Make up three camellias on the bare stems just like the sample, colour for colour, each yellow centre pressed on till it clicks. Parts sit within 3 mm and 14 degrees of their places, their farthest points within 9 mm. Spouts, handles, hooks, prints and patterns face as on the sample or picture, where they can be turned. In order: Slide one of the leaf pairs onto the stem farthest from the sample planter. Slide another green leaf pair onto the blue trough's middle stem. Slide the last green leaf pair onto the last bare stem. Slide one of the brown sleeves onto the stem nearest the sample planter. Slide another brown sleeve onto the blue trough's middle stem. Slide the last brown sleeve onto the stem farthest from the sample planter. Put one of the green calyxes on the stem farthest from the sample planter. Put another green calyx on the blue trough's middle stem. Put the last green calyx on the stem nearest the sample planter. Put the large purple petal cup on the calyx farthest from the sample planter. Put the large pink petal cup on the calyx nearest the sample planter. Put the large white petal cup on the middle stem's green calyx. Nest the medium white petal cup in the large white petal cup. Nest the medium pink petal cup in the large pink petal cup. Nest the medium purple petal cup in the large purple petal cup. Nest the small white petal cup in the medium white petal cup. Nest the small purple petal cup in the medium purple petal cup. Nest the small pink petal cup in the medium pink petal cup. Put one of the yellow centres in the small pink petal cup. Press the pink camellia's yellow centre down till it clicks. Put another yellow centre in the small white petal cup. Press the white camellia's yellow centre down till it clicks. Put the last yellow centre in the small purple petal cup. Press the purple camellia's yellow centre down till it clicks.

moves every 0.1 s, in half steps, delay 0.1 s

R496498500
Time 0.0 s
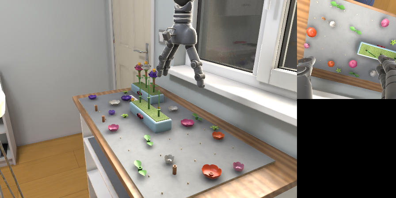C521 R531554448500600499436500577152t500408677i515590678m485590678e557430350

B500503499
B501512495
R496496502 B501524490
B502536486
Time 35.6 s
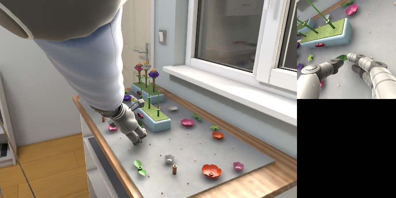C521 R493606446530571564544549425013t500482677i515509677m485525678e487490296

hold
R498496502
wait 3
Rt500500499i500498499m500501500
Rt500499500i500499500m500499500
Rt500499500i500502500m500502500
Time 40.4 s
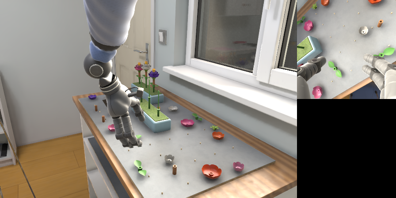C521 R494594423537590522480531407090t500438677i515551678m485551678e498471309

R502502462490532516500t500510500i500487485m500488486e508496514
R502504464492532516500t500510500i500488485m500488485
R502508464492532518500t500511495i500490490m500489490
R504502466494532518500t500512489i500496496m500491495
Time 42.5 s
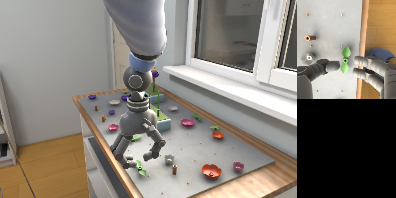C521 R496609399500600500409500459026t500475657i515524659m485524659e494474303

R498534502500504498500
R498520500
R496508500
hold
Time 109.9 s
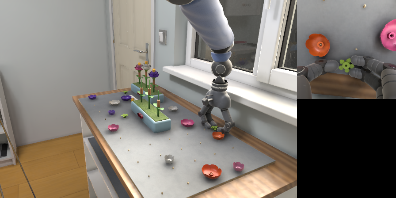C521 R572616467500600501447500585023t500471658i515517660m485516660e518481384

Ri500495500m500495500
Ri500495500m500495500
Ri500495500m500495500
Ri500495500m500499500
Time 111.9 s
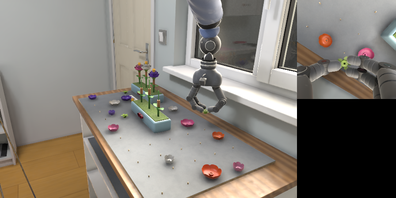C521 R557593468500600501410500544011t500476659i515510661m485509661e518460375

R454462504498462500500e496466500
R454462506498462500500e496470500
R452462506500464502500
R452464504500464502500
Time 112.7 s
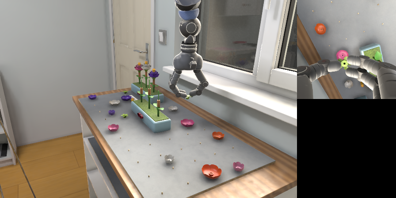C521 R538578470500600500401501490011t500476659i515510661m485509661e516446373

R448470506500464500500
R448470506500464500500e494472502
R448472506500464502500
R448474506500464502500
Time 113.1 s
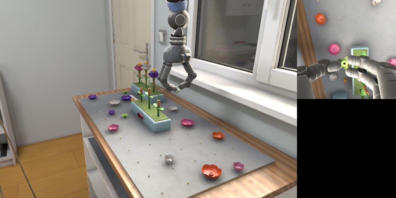C521 R529573471500600500406500466011t500476659i515510661m485509661e515442372

R444480506498462500500
R446486504498464500500
R454502504500468500500
R468518504500474502500
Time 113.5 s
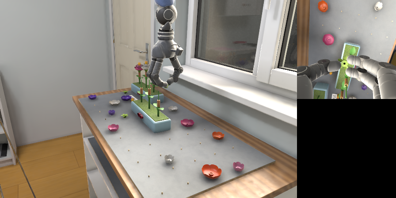C521 R517569472500600500420500439011t500476659i515510661m485509661e514437373

R482516502500486502500
R494504502
hold
R496496500500500500500
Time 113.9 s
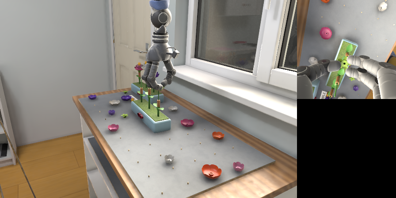C521 R514572472499600500426500432011t500476659i515510661m485509661e514439374

hold
R494494500502502500500
R492492498502506502500
R490490496502508502500
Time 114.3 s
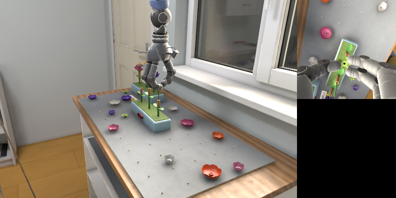C521 R513571472499600501426500433011t500476659i515510661m485509661e514439373

R490492496504506502500
R492494498
R496496500500502500500
hold
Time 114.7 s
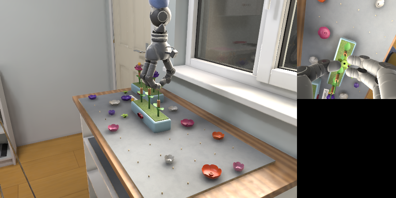C521 R512570471498600503423500436011t500476659i515510661m485509661e514439370

hold
R496500500
R496504500498498500500
R498508500
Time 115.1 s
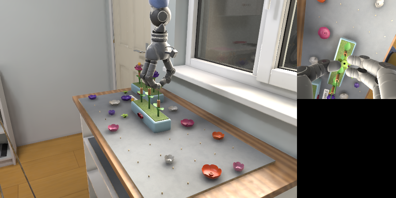C521 R512570471498600502423500436011t500476659i515510661m485509661e514439370

R498512502500500500500e502506506
R496526500
R496538500
R498542500
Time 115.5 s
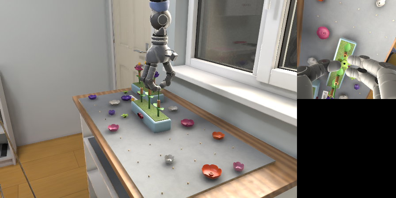C521 R512575471498600502423499436011t500476659i515510661m485509661e515442372

R498536500
R496520500
hold
hold
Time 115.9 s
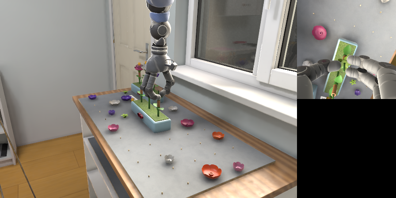C521 R512582471498600502423499436011t500476659i515510661m485509661e516446373

hold
Rt500503499i500497498
Rt500501499i500499499m500499499
Rt500499500i500501500m500501500
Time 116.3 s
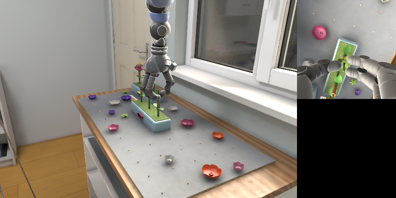C521 R512582471498600502423499436011t500476659i515510661m485509661e516446373

Rt500498500i500503500m500503500
Rt500496500i500504500m500504500
Rt500495500i500507500m500507500
Rt500489500i500517500m500518500
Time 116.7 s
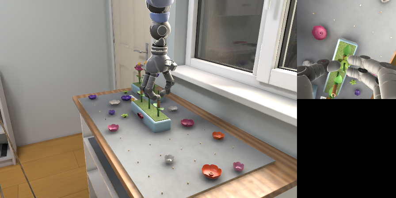C521 R512582471498600502423499436015t500474659i515512660m485511661e516446373

Rt500487505i500521500m500522500
Rt500492502i500517500
Rt500499499
R498494502
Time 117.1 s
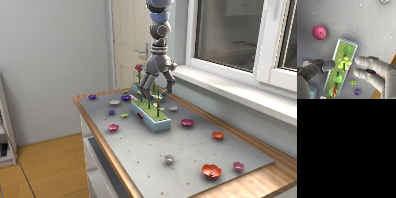C521 R512582471498600502423499436048t500462662i515533660m485532661e516446373

R498474502
R496450502m500500499
R492424504500496500500e490458490
R484414510500492500500e486446500
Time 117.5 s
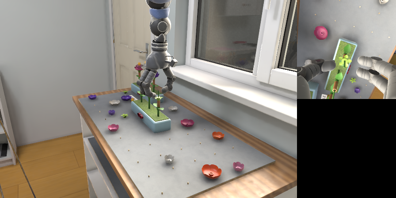C521 R512577471498600502423500436047t500464659i515534660m485534661e515443372

R458434530498482500500
R430466550498472500500
R420492560498468498500
R418512560498468498500
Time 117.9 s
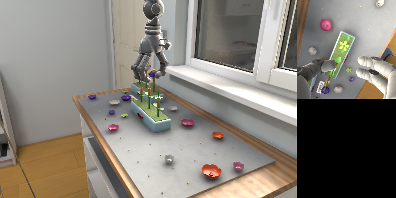C521 R504564477498600502432500427047t500464659i515534660m485534660e513433377

R420530556500468500500e502512578
R426542550500468500500
R434556544500468500500
R442570540500468500500
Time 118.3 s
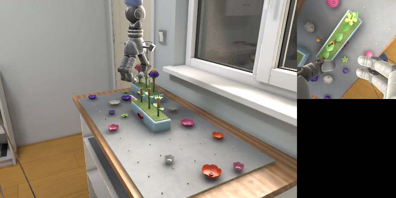C521 R486571490499600500454499411047t500464659i515534660m485534660e513437399

R452580532502468500500
R462586526502468498500e502556558
R474590518502468498500e500554552
R480590512502468498500
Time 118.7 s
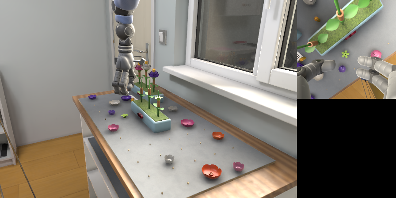C521 R478587496499600500474499403047t500464659i515534660m485534660e513445410

R488578506502474498500
R494558502502480500500
R496532500
R498510500500496498500
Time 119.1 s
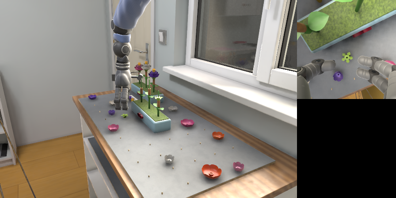C521 R475605498499600500495500400047t500464659i515534660m485534660e513457417

R498496500500500498500
hold
hold
hold
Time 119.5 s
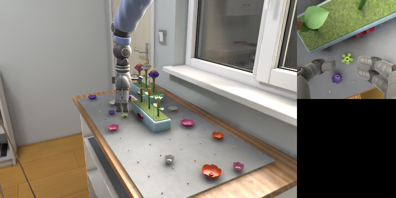C521 R475605498500600500496500400047t500464659i515534660m485534660e513457418

R498522502t500504500i500495500m500495501
R498544502m500495501
R498550500m500496500
R498540502t500503499i500499499e500530508
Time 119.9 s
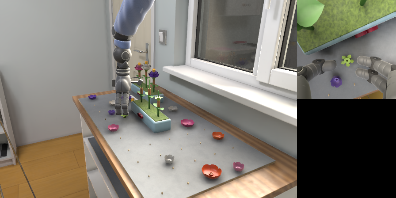C521 R475612498500600500495500400040t500468659i515531660m485530661e514463419

R496522502t500507498i500495498m500496498
Rt500501500i500499500m500499500
Rt500501500i500498500m500498500
Rt500497501i500501501m500501501
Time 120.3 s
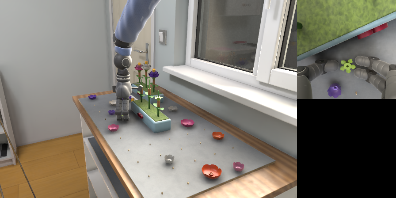C521 R475616498500600500495500400034t500472658i515528659m485528659e513464420

R498500500t500502501i500497501m500497501
Rt500504501i500496501m500496501
hold
Rt500504500i500495500m500495500
Rt500503500i500495500m500495500
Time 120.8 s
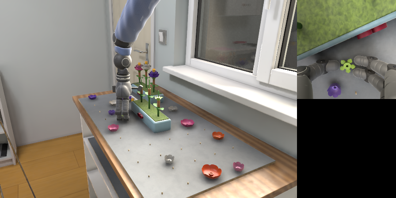C521 R475616498500600500495500400028t500474659i515525660m485525660e513464420

Ri500495500m500495500
Rt500503500i500495501m500495501
Rt500503500i500495500m500495500
Rt500504500i500495500m500495500
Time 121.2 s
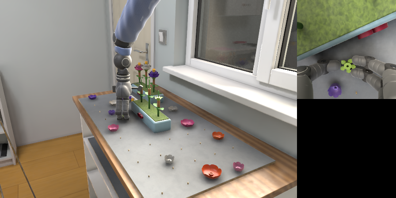C521 R475616498500600500495500400022t500476659i515520660m485520660e513464420

Rt500504500i500495500m500495500
Rt500501500i500495500m500495500
Rt500500499i500499500m500499500
Rt500502498i500499499m500499499
hold
R498498502t500504498i500498499m500498499
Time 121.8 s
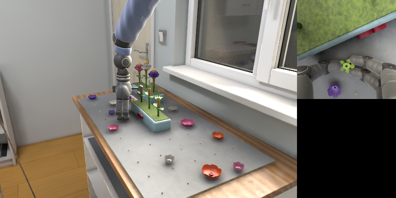C521 R475616498500600500495500400017t500477658i515517660m485517660e513464420

R498484502t500504499
R498466500500502500500
R500436500500512500500
R502414500500524500500
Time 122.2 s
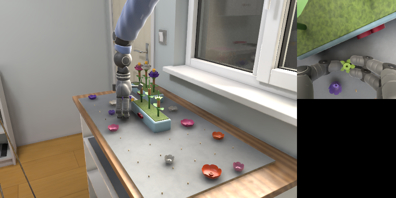C521 R475613498500600500495500400016t500479658i515517660m485517660e513462419

R508400498500530500500e500436468
R512396496498532500500
R522396498498532500500
R528400496498534500500
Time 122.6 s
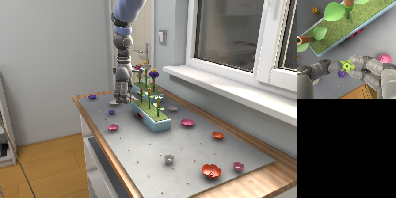C521 R477593497500600500475501403016t500479658i515517660m485517660e513449413

R540400494498534500500
R546406492500532502500e494448452
R554412490500532502500
R562418490498534500500
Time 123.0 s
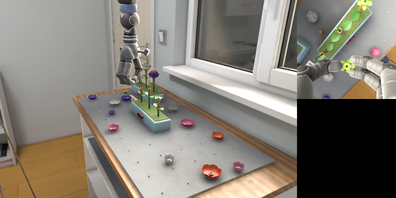C521 R487570495500600501449500414016t500479658i515517660m485517660e512434400

R572444488498534500500
R576474488498530500500
R552510490500524500500
R524532496500516498500
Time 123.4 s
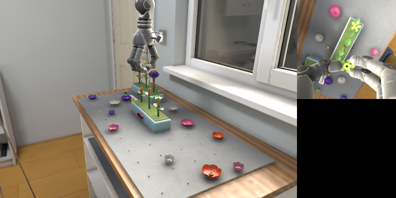C521 R501560493499600500432499427016t500479658i515517660m485517660e512432394

R504526500
R496508502500502498500e500502508
Re500498502
hold
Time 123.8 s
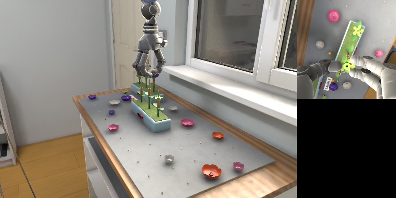C521 R505565492500600500426500432016t500479658i515517660m485517660e513435394

hold
R496502500
R494506500500500502500
R494508502
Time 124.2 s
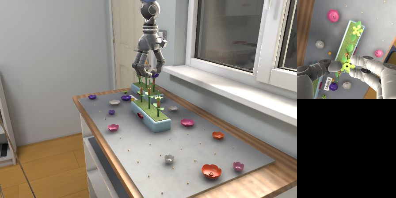C521 R504566492500600500426500432016t500479658i515517660m485517660e513435393

R494506502
R494502500498498500500
hold
R498498502500500500500
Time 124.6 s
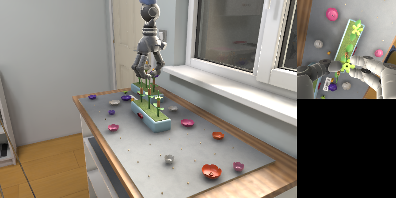C521 R504567492499600500427499432016t500479658i515517660m485517660e513436394

hold
hold
R498500500
R498504500
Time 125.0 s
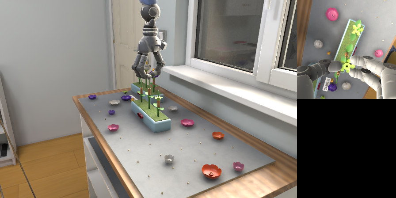C521 R504567492499600500427499432016t500479658i515517660m485517660e513436394

R498508500
R498512500
R498524502
R498538502
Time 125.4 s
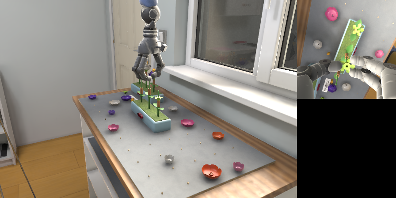C521 R504570492498600500427499432016t500479658i515517660m485517660e514439395

R498542500t500502500i500497499m500497499
R498536500
R496520500500502498500
R496504500
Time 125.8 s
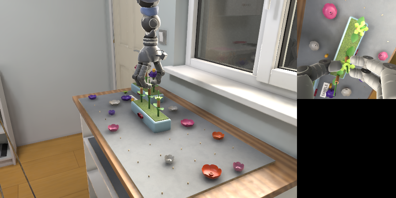C521 R504578492499600499427499432016t500479659i515517660m485517660e515444396

hold
hold
Rt500502499i500498499m500498499
Rt500501500i500499500m500499500
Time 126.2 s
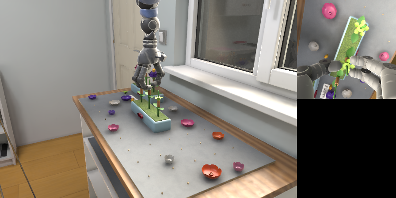C521 R504579492499600499426499432016t500478659i515517660m485517660e515444396

Rt500499500i500501500m500501500
Rt500498500i500502500m500502500
Rt500496500i500504500m500504500
Rt500495500i500505500m500505500
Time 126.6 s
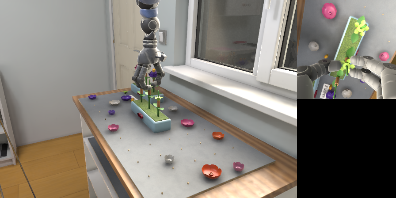C521 R504579492499600500426499432018t500477659i515518660m485518660e515444396

Rt500492499i500510500m500510500
Rt500495499
hold
Ri500503500m500503500
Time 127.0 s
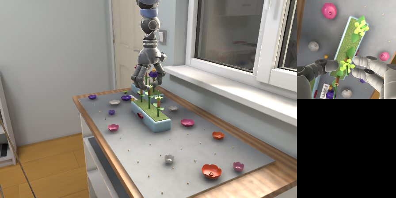C521 R504579492499600499426499432033t500470659i515526660m485526660e515444396

hold
hold
R498492502
R498470500e496480496
R496442500
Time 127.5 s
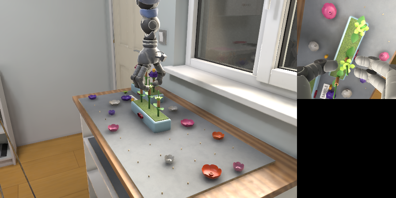C521 R504578492499600499426499432037t500469658i515529660m485529660e515442396

R496416504500502500500
R492408512500508500500
R482436536500520500500
R472474562498532500500e492496560
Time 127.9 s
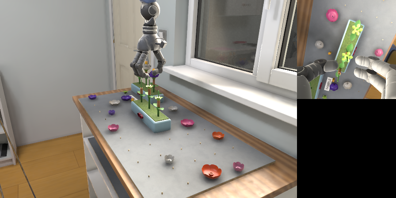C521 R504563493499600500424500434037t500469658i515529660m485529660e513435394

R468502576498538500500e494512576
R468512578500538500500e496522570
R468516574500538500500
R468518570500538500500
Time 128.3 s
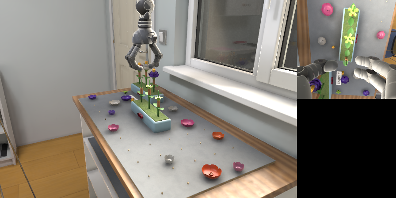C521 R498561508499600500410499456037t500469658i515529660m485529660e511435408

R468520568500536500500
R468522570502536500500
R468524572502538498500e488534566
R468526572500538498500
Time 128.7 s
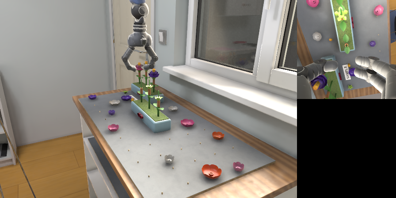C521 R492566522499600500402499482037t500469658i515529660m485529660e510442422

R468526572500538500500
R468528570502538500500
R470530566502536498500e478530564
R470530566500536498500e466508576
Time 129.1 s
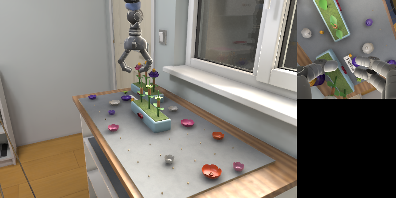C521 R485572538499600500401499511037t500469658i515529660m485529660e506450438

R470530568500536500500e466512572
R470530570502538500500
R472534566502538498500
R472536564500536498500
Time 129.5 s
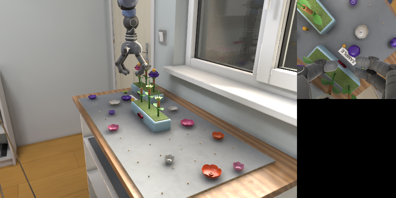C521 R480579553499600500408499538037t500469658i515529660m485529660e499454453

R470538564500536500500
R470538564502538500500
R472540564502538498500e462550558
R474542562500536498500e456548562
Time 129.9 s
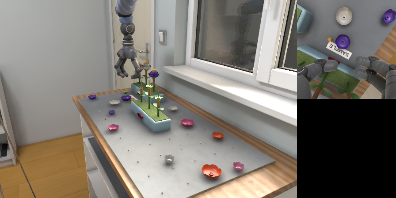C521 R474588566499600500422499563037t500469658i515529660m485529660e491465466

R472548560500538498500e452554558
R476552552500536498500e454560552
R482550540502532498500e464556538
R488546526502528498500
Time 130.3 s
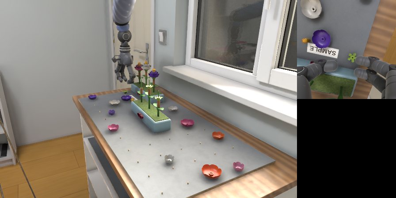C521 R469599579499600499442501582037t500469658i515529660m485529660e482476478

R492536510502518498500
hold
hold
R498496498
